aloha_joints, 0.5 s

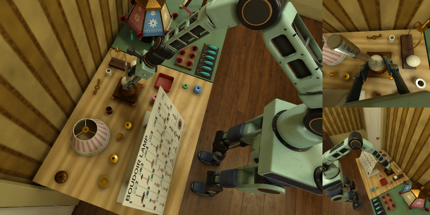R joints 18 56 5 93 66 13 -94, 671 -95 108, 48 14 -87, 26 -97 -1, 50. Torso joints 445. Base. Camera 457 373 929, 3 -43 -90, -95 -30 11
[0.316, 0.974, 0.081, 1.632, 1.155, 0.222, -1.646, 0.36, 0.445, 0.000, 0.000, 0.000]

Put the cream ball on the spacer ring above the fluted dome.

[0.315, 0.967, 0.078, 1.636, 1.152, 0.226, -1.642, 0.46, 0.445, 0.000, 0.000, 0.000]
